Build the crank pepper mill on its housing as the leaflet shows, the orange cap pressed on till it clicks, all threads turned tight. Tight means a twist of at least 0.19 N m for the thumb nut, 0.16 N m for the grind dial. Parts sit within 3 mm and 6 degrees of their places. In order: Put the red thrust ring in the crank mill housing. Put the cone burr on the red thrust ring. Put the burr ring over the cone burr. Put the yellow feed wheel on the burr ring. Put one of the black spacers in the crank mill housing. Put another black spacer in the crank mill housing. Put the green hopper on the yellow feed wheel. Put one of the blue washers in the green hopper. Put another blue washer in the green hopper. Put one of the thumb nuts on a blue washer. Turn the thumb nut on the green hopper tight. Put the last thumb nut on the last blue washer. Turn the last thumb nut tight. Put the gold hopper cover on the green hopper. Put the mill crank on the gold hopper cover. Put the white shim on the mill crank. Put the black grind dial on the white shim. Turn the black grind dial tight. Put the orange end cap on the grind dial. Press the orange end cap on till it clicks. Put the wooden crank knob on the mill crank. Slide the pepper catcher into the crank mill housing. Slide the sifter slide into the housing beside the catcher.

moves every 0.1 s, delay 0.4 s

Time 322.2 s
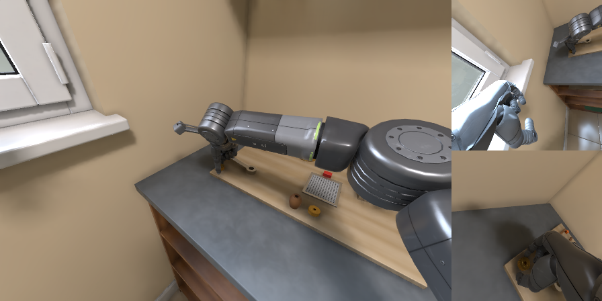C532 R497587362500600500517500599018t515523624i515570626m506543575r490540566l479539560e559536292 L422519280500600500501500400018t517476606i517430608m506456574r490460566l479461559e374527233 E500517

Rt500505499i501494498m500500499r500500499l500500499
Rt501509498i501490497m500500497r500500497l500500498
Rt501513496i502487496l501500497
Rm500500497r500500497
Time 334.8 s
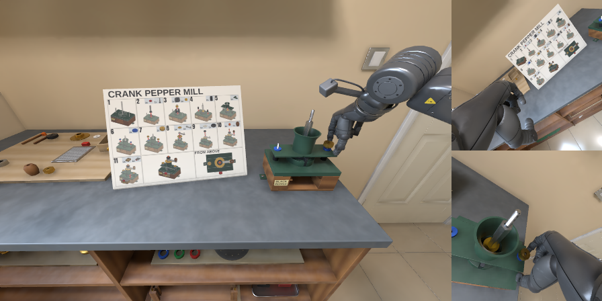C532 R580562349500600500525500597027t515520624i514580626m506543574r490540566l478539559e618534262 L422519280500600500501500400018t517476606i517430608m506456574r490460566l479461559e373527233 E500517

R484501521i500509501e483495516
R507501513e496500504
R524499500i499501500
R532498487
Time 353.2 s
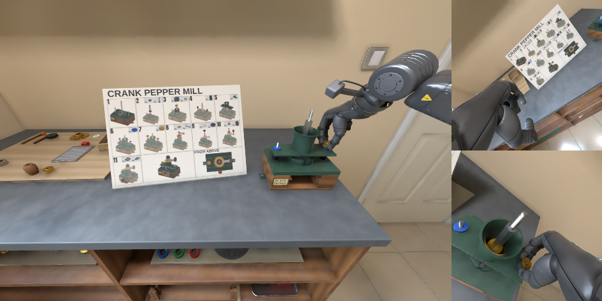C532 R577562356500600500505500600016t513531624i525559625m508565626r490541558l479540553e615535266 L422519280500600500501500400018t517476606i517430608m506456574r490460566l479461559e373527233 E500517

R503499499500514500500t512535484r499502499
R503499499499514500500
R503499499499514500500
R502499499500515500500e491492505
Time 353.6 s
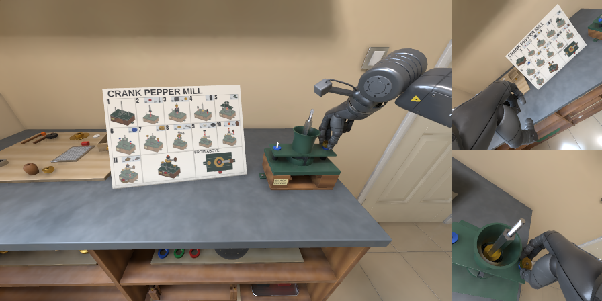C532 R576562356500600501521499598015t510532623i524559625m505565626r490542556l478542551e614534267 L422519280500600500501500400018t517476606i517430608m506456574r490460566l479461559e373527233 E500517

R502498498500515500500t515535484i497485494
R502498498500515500500
R503499498499514500500t517535483m500478489
R502499498499514500500
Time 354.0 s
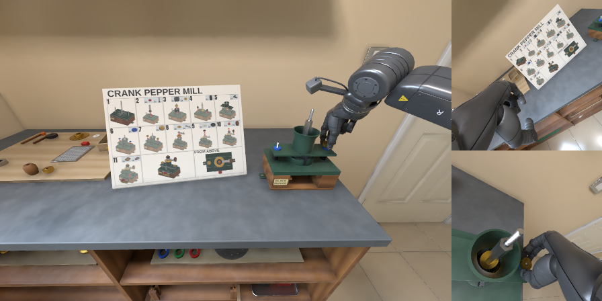C532 R577562356500600500538500592015t509532623i524559625m505564626r490543556l478542551e611532268 L422519280500600500501500400018t517476606i517430608m506456574r490460566l479461559e373527233 E500517

R502499498500512500500
R502498498500508500500t517535483i496484493m503480490
hold
Rt518534483i495482492
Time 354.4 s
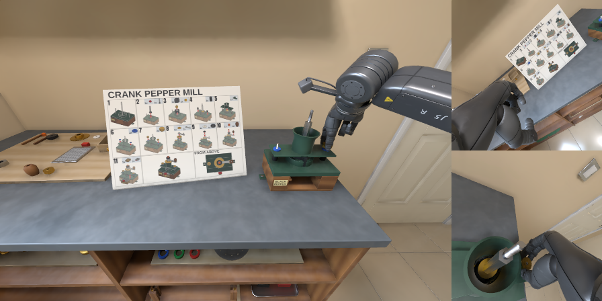C532 R577563356500600500556500583014t509532623i525559625m502563625r490543556l478542551e608530271 L422519280500600500501500400018t517476606i517430608m506456574r490460566l479461559e373527233 E500517

hold
hold
hold
R499499500
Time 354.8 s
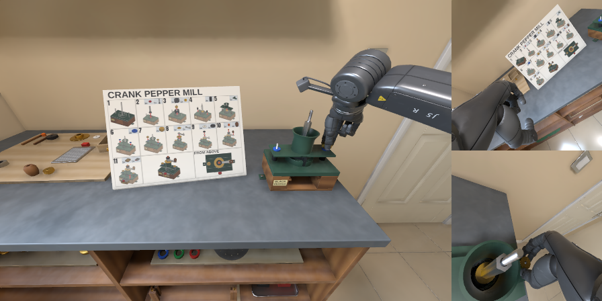C532 R577563356500600500562500579015t511532623i526561625m507563625r490543556l478542551e606529271 L422519280500600500501500400018t517476606i517430608m506456574r490460566l479461559e373527233 E500517

R498499500
Rt517536482i495479491
hold
hold
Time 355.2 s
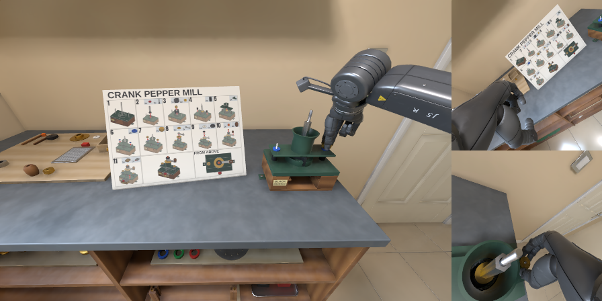C532 R577563356500600500562500579015t512532624i526561625m507563625r490543556l478542551e606529271 L422519280500600500501500400018t517476606i517430608m506456574r490460566l479461559e373527233 E500517

Rt517536482i493479490
hold
R499499499500500500500
hold
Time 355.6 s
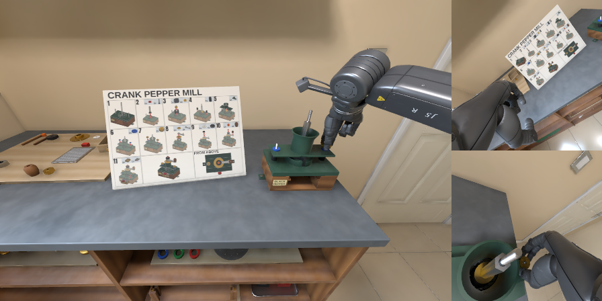C531 R577563356500600500562500579015t513532624i527561625m507563625r490543556l478542551e606529272 L422519280500600500501500400018t517476606i517430608m506456574r490460566l479461559e373527234 E500517

hold
Ri492478490
Rt512526489i494482493m498487494
Rt504508498i500494498m499496498
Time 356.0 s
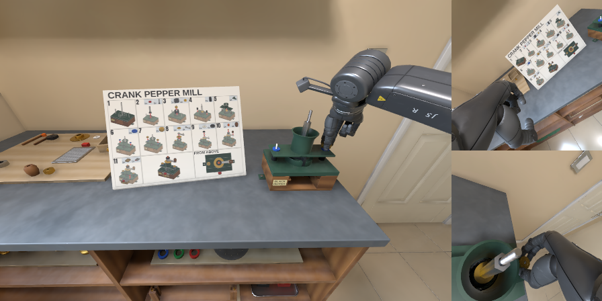C531 R577563356500600500561500579015t514531624i527561625m507562625r490543556l478542551e606530272 L422519280500600500501500400018t517476606i517430608m506456574r490460566l479461559e373527234 E500517

Rt499500500i507497500m500502501
Rt499499500i502499500m501504501
Ri501500499m501504500
R498499500t501498500i501501499m501503500
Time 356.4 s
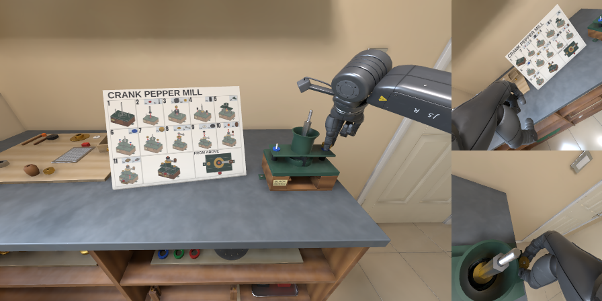C531 R578563356500600500562500579016t515530624i525563626m506560624r490543556l478542551e606530272 L422519280500600500501500400018t517476606i517430608m506456574r490460566l479461559e373527234 E500517

Rt501494500i500505499m501506500r500499502l500499501
Rt502493500i498506500m500507500r500498504l501498503
Rt501496500i497505500m499506500r501497505l501497504
Rm499501500r500499506l501499505
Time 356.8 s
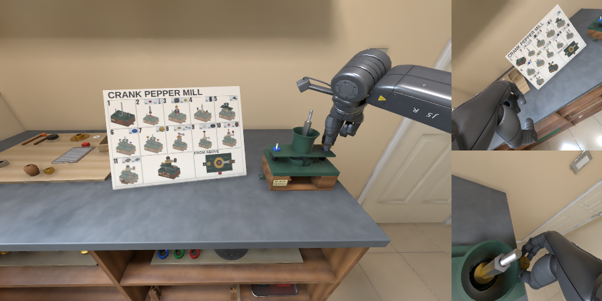C532 R577563356500600500562500578021t513529624i527564625m507565625r490543556l478542551e606529272 L422519280500600500501500400018t517476606i517430608m506456574r490460566l479461559e373527234 E500517

R500499499500498500500t500501500i498500500m499498500
R499499499500492500500r500500502l500500503
R498499500500485500500r500500502
R499499500500481500500r500500502l500500502
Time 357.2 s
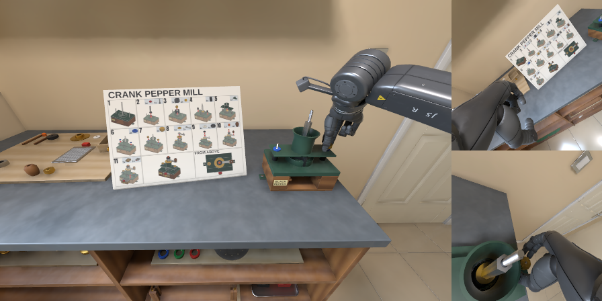C532 R577563356500600500562500579033t515523624i525570625m507572625r490540560l479539555e606529272 L422519280500600500501500400018t517476606i517430608m506456574r490460566l479461559e373527233 E500517

R500498499500480500500r500500502
R501498499501479500500r500500502
R501499499501479500500
R501499499500480501500
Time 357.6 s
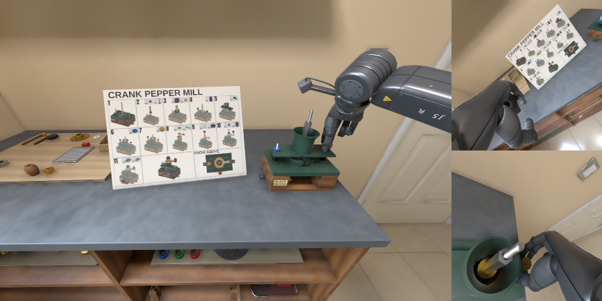C532 R576563356500600500548500588031t515523624i524569625m506570625r490541564l478539558e609531270 L422519280500600500501500400018t517476606i517430608m506456574r490460566l479461559e373527233 E500517

R500499499500480500500
R500499499500480500500
R500499499500480500500
R501498499500480501500
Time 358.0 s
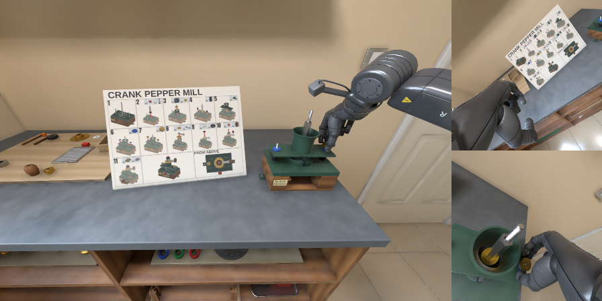C532 R577563356500600500524500597031t515523624i524569625m506570625r490541566l478540559e612533268 L422519280500600500501500400018t517476606i517430608m506456574r490460566l479461559e373527233 E500517

R500499499500482500500
R500499499500488500500
hold
hold
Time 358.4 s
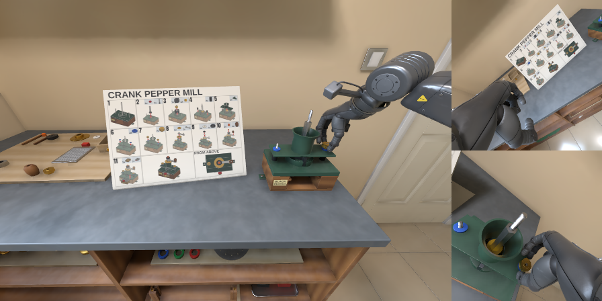C532 R576562356500600500497500600031t515523624i524569625m506570625r490541566l478540559e615536266 L422519280500600500501500400018t517476606i517430608m506456574r490460566l479461559e373527233 E500517

hold
hold
R501499499
R502500498
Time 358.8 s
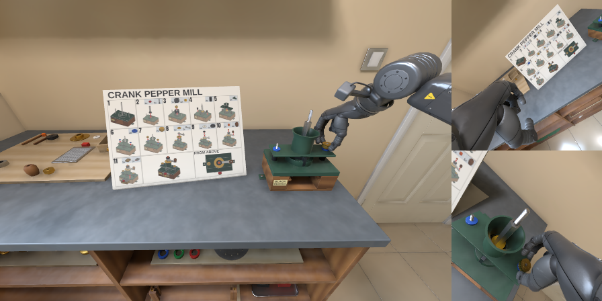C532 R576562357500600500483500599031t515523624i524569625m506570625r490541566l478540559e616538266 L422519280500600500501500400018t517476606i517430608m506456574r490460566l479461559e373527233 E500517

hold
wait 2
R500499499t500503500i500498500m500497500
R501500499t500505500i500497500m500496500
Ri500496500m500496500
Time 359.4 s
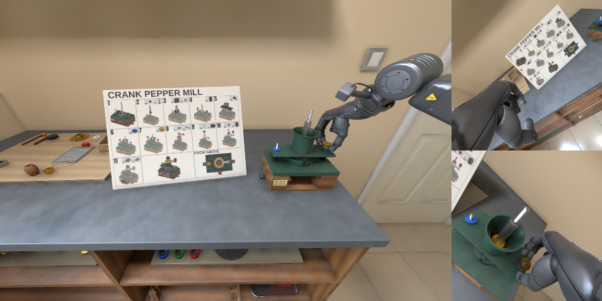C532 R577563356500600500483500599031t515523624i524569625m506570625r490541566l478540559e616538266 L422519280500600500501500400018t517476606i517430608m506456574r490460566l479461559e373527233 E500517

Rt500504500i500497500m500496500
Rt500504500i500497500m500496500
Rt500499500i500496500m500495500
Rm500501500
Ri500496501m500501500
R500499498t500509498i499498499m500496498
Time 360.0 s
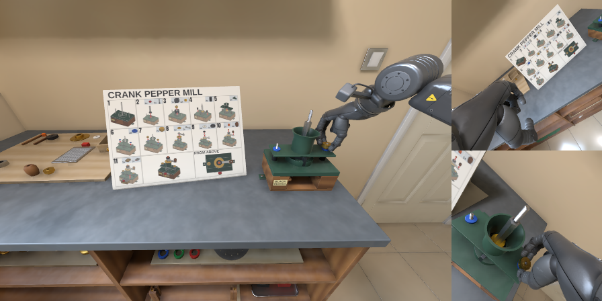C532 R577563356500600500483500599022t515528624i524565625m506565625r490541566l478540559e616538266 L422519280500600500501500400018t517476606i517430608m506456574r490460566l479461559e373527233 E500517

Rt502523493i498492497m499489496r500500497l501500498
Rt503528490i498489495m499486494
R500498499500501500500t503525491i498488496r500500497l501500497
R500498499501505500500m500486494r500500497
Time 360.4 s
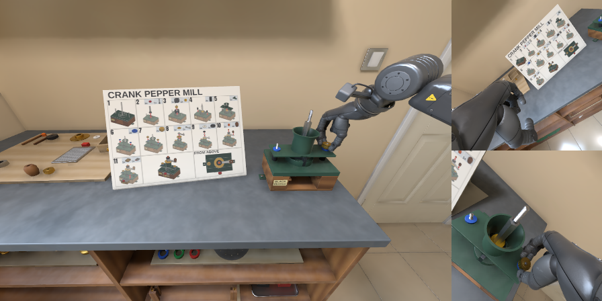C532 R577563356500600500483500599020t515528624i524562626m506565625r490541566l478540559e616538266 L422519280500600500501500400018t517476606i517430608m506456574r490460566l479461559e373527233 E500517

R500498499501510500500r500500497l500500498
R501498499500513500500t503525491r500500497l500500498
R500498499500514500500t504527490i498488496r500500497l500500498e496491500
R501498499500514500500t505530488i498486495m499484493l500501498
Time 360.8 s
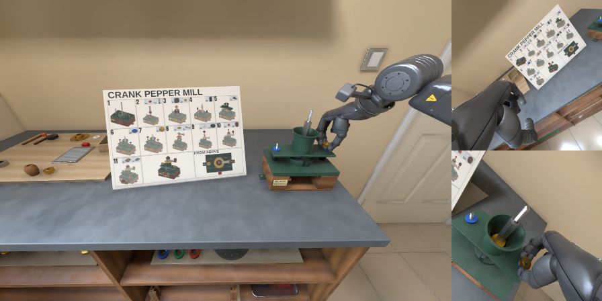C532 R577563356500600500485500599017t515531624i524562625m506563625r490540563l479540556e616538266 L422519280500600500501500400018t517476606i517430608m506456574r490460566l479461559e373527233 E500517

R501498499500514500500t507533485i498485494m499482491r500501497l500501498
R501498499500514500500t509535484i497485494m499480491l500501498
R501498499500514500500l500501498
R501498499500514500500t511535484m497480490r499501499
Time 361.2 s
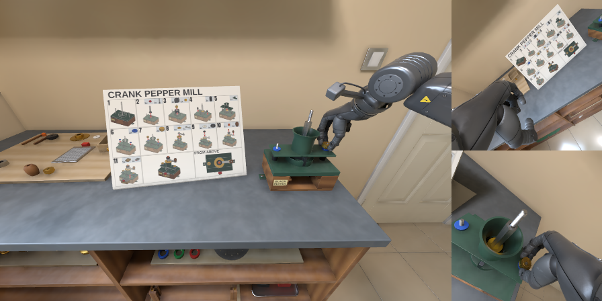C532 R577563356500600500503500600016t512531624i524561625m507564625r490540559l479540554e615535265 L422519280500600500501500400018t517476606i517430608m506456574r490460566l479461559e373527233 E500517

R501498499500514500500
R502498499500514500500
R503498498500514500500t513535484i498487495m498478490r500501499
R504498498500515500500
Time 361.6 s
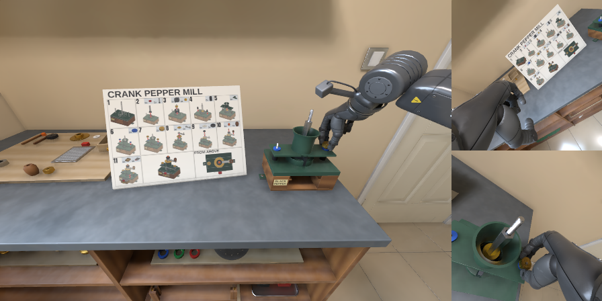C532 R577563356500600500522500598016t509531623i524560625m509565626r490541557l478541552e613533267 L422519280500600500501500400018t517476606i517430608m506456574r490460566l479461559e373527233 E500517

R504499498500515500500
R503498499500515500500
R503498499500514500500
R503498499500514500500
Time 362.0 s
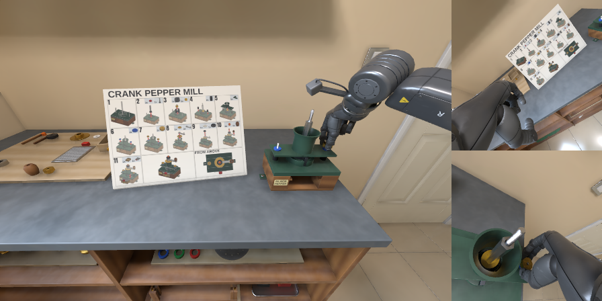C532 R577563356500600500536500593014t512532624i524559624m504565626r490542556l478541551e612532268 L422519280500600500501500400018t517476606i517430608m506456574r490460566l479461559e373527233 E500517

R504498498500514500500
R504498498499510500500
Rt513533484m503478488
hold
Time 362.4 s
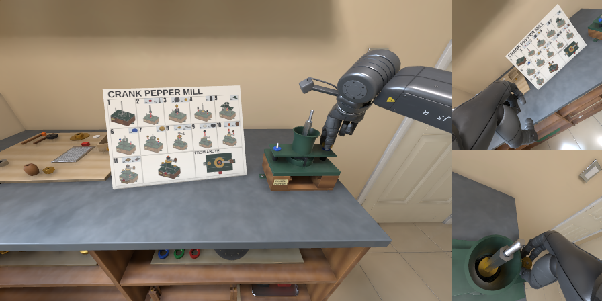C532 R577563356500600501553500585013t511533623i525558624m502564626r490543556l478541551e609530270 L422519280500600500501500400018t517476606i517430608m506456574r490460566l479461559e373527233 E500517

R504499498500502500500
Rt514533484i495488494
hold
hold
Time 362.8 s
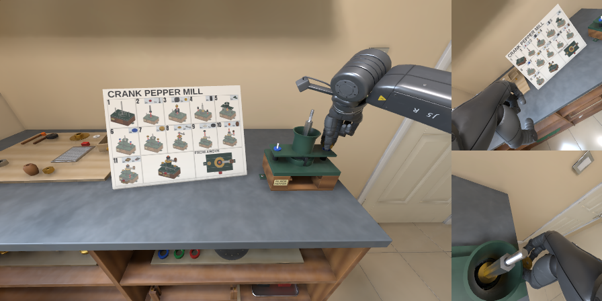C532 R577563356500600500561500579013t510533623i525558624m502565626r490543556l478541551e607529271 L422519280500600500501500400018t517476606i517430608m506456574r490460566l479461559e373527233 E500517

hold
hold
R505498496t502528487i498486495m503474487
Rt494516492m503482492
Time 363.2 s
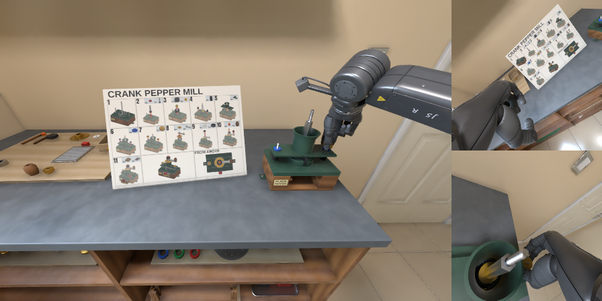C532 R576563356500600501561500579014t511533623i524559624m502565626r490543556l478541551e607529271 L422519280500600500501500400018t517476606i517430608m506456574r490460566l479461559e373527233 E500517

R500498497500500500500t492513494
R500498497t492513493
hold
Rt492516491i498486494m498481491
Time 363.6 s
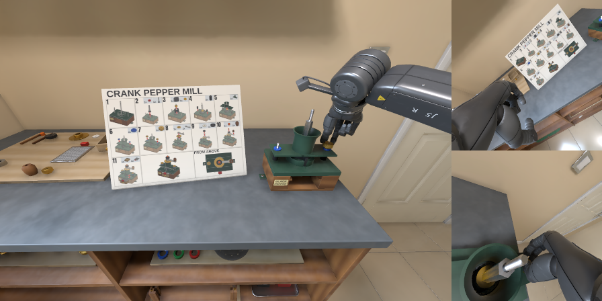C532 R577563356500600501562500579000t528551617i522557623m503560624r490543556l478541551e606529271 L422519279500600500501500400018t517476606i517430608m506456574r490460566l479461559e373527232 E500517

Rt495515492
Rt494511495i498490496m499485493r500500501
Rt493492503i499502500m501498498r500499504l501498502
Rt490473506i501514502m501511500r500498509l500499505
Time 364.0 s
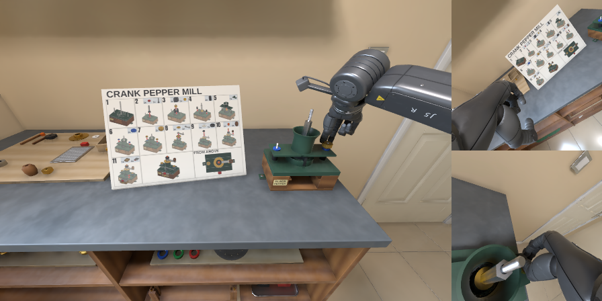C532 R577563357500600501562499578000t528552617i523555623m507559624r490543556l478541551e606529271 L422519279500600500501500400018t517476606i517430608m506456574r490460566l479461559e373527232 E500517

Rt489467506i501518503m500514500l501498507
Rt487462506i500515502m500514500
Rt486462505m500507501r500500502l501499504
Rt491486501m500501501r500500501l500500502
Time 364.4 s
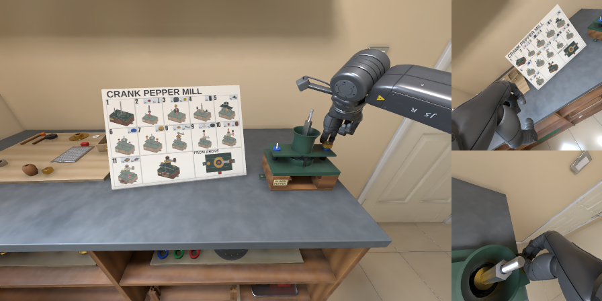C532 R577563357500600501562499578000t528551617i523559624m506561625r490541560l479540553e606529271 L422519279500600500501500400018t517476606i517430608m506456574r490460566l479461559e373527232 E500517

Rt498502500i500500499
R503496496t501509501i500499500
R508488489500499500500i500499500
R517484482t501504500
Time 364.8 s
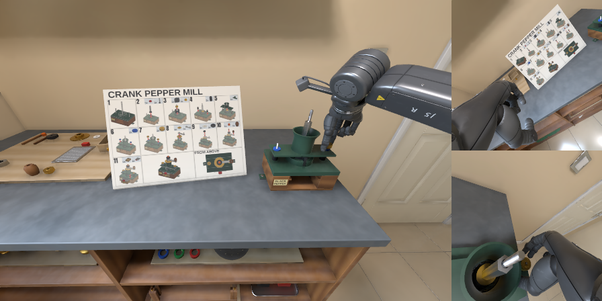C532 R577562357500600501562499579045t515513624i523574626m506574625r490540565l479539559e606530272 L422519280500600500501500400018t517476606i517430608m506456574r490460566l479461559e373527234 E500517

R524485479t500503500i500499499
R522491482
Rt500501500
hold
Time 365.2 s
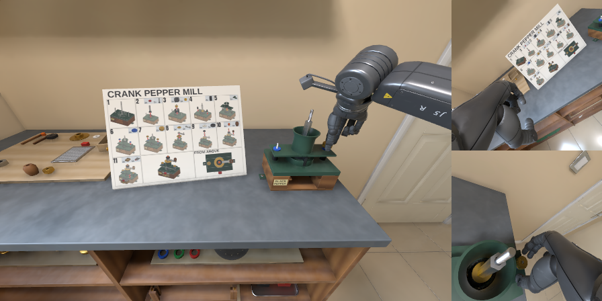C532 R580560353500600501561499579038t515520624i523573626m506572626r490540566l479539560e609529269 L422519280500600500501500400018t517476606i517430608m506456574r490460566l479461559e373527233 E500517

R499499500
hold
hold
hold
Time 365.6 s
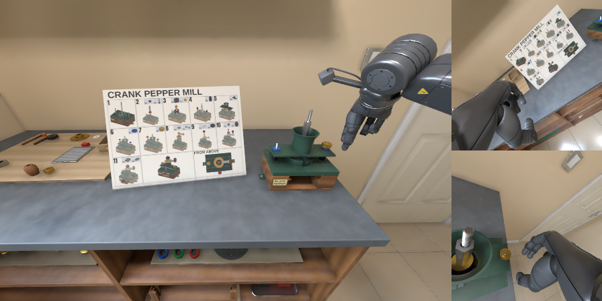C532 R585558349500600501561500579035t515522624i523572625m506572626r490540566l479539560e613529265 L422519280500600500501500400018t517476606i517430608m506456574r490460566l479461559e373527234 E500517

Lt500501501i499499502
Lt501507510i498491511
Lt502520517i497477517
Lt500529515i499470512
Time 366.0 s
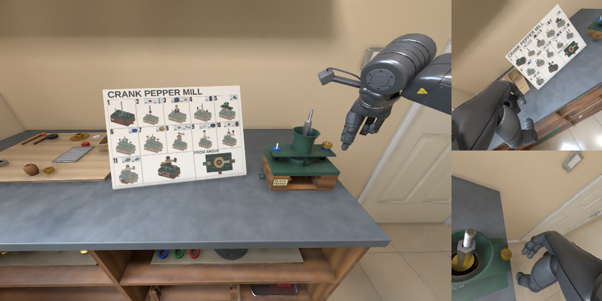C532 R585558349500600501561500579035t515522624i523572625m506572626r490540566l479539560e613529265 L422519280500600500501500400018t517476606i517430608m506456574r490460566l479461559e373527233 E500517

Lt500529507i501476504
Lt498518501i501487499
Lt497508499
hold
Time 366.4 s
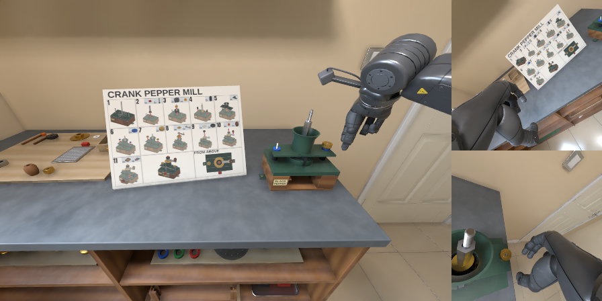C532 R585558349500600501561500579035t515522624i523572625m506572626r490540566l479539560e613529265 L422519280500600500501500400039t518488620i514413624m506456574r490460566l479461559e373527233 E500517

Lt498497501
R500492497500499500500 L496503504t500490502i500506502
R500480494500498500500 L488510513500499500500t500489501i500511502
R499471482500494500500 L479518523500497500500t500488500i500512501
R498468466500489500500 L471524531500496500500i500511500
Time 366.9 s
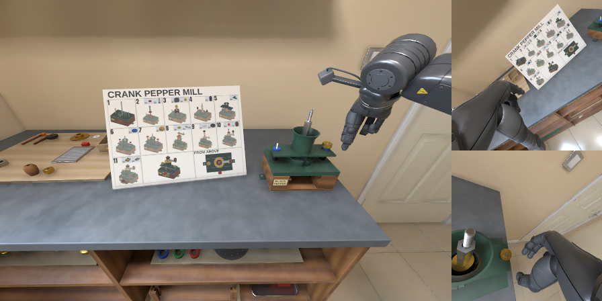C532 R585558349500600501561500579035t515522624i523572625m506572626r490540566l479539560e613529265 L422519280500600500501500400072t515512623i515394624m506456574r490460566l479461559e373527233 E500517

R497469454500485500500 L468528535500496500500i500510500
R498468449500483500500 L467529537500496500500t500497498i500512500
R497468449500482500500 L467530538501496501500t500492500i500511500
R497469450499483500500e515498472 L467530539501496501500t500487500i500510500
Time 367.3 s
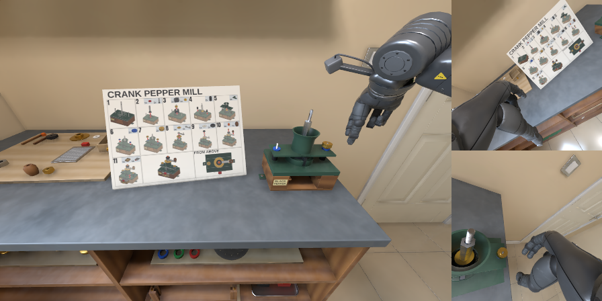C532 R585549343500600501555500584035t515522624i523572625m506572626r490540566l479539560e615527261 L415525288501600500504500400050t515497626i515408625m506456574r490460566l479461559e371533233 E500517

R497469449499483500500e512497474 L467530539501496500500t500488500i500505500
R497469449499483500500e510498477 L466529538501496500500t500490500i500505500
R497468450499482500500e508498480 L466529538501496500500t500501500i500504500
R497469451499483500500 L466529538501496501500t500497500i500509499m500500498r500500498l500499498
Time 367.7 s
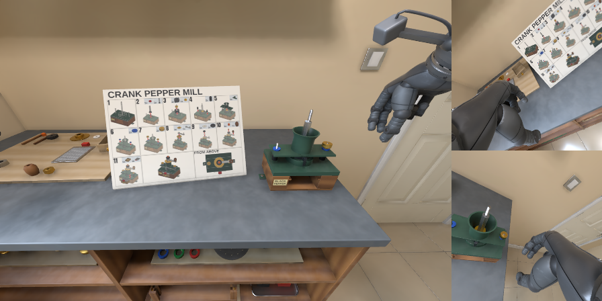C532 R584538326500600501536499593035t515522624i523572625m506572626r490540566l479539560e621527252 L403536302500600500508500400039t515492624i515420626m506456574r490460566l479461559e368539233 E500517

R497474458499486500500 L467529538501496501500i500502500m500500501r500500499l500500501e501503506
R498479466500489500500 L467530539501496500500i500503500m500500501l500500501
R499486478500493500500 L467529539501496500500t501493499i501505499m500500499r500500498l500500499
R500494489499496500500 L467530539500496500500t500498500i500499500m500500501r500500501l501500500
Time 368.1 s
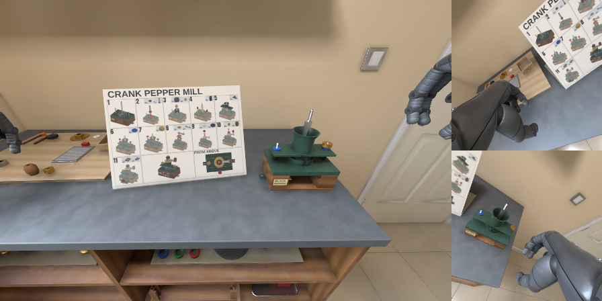C532 R582525304500600500511500599035t515521624i523572625m506572626r490540566l479539560e626526241 L388549319500600500514500401026t515483624i515428625m507456573r490460566l479461559e368545235 E500517

L467529539501496501500m500500501l501500500
L468529540501496500500l500500501
R501499499 L468528539501496500500
L469527538501496500500
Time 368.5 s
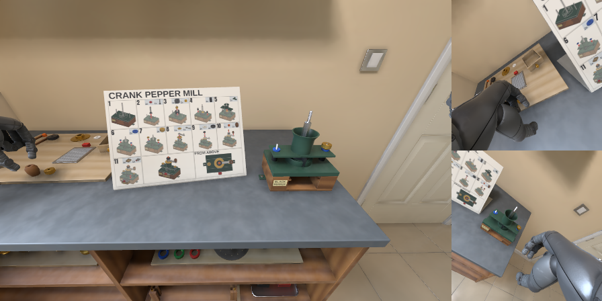C531 R581519295500600501500499600035t515521624i523572625m506572626r490540566l479539560e627526238 L375562335500600499519499402018t516477624i516432625m507456573r490460564l479461559e369546241 E500517

L475525530501496501500e514501527
L484523520e510503519
L492515510e505503509
L498505504
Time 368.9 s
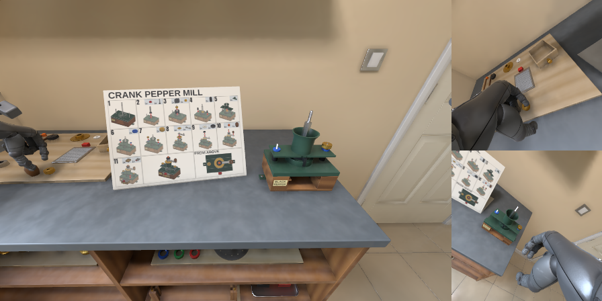C531 R581519295500600500500500600035t515521624i523572625m506572626r490540566l479539560e627526238 L363573348501600499524499403021t515478624i515428625m507456575r490460566l479461560e372547249 E500517

L500499500
hold
hold
hold
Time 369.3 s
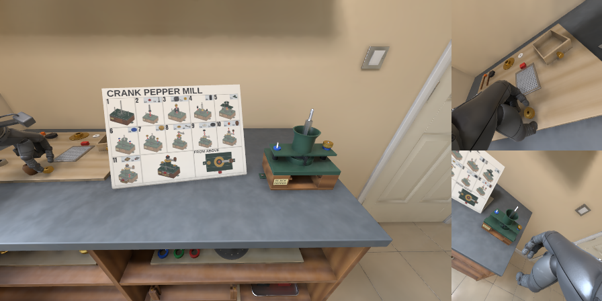C532 R581519294500600500500500600035t515521624i523572625m506572626r490540566l479539560e627525238 L357581355500600499526499404021t515478624i515428625m507456575r490460566l478461560e377547256 E500517

hold
R500499499 L501497499
hold
hold
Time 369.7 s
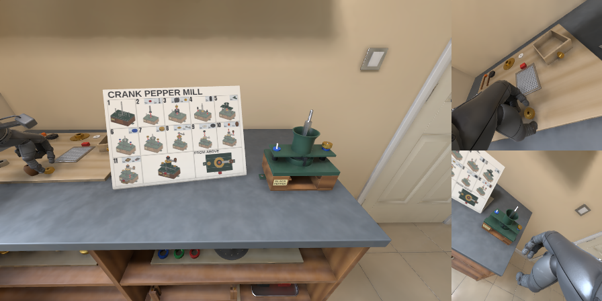C532 R581519295500600500500500600035t515521624i523572625m506572626r490540566l479539560e627526238 L357581356500600500526500404021t515478624i515428625m507456575r490460566l478461560e377547257 E500517

hold
R501499499 L494505503
L488511506501499500500
L489515505
L495512502
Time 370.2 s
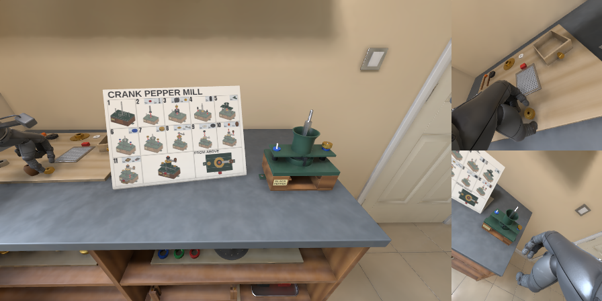C532 R581519295500600500500500600035t515521624i523572625m506572626r490540566l479539560e627525238 L357581356500600500526500404021t515478624i515428625m507456575r490460566l478461560e377547257 E500517

L499506499
hold
hold
hold
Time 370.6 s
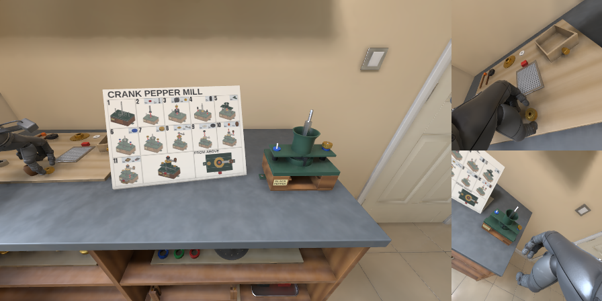C532 R581519295500600500500500600035t515521624i523572625m506572626r490540566l479539560e627525238 L353586358500600500527500404021t515478624i515428625m507456575r490460566l478461560e378549259 E500517

hold
Lt500494500i500505500
L501499499
Li500505500
Lt500496500i500505500
Lt500496500i500505500
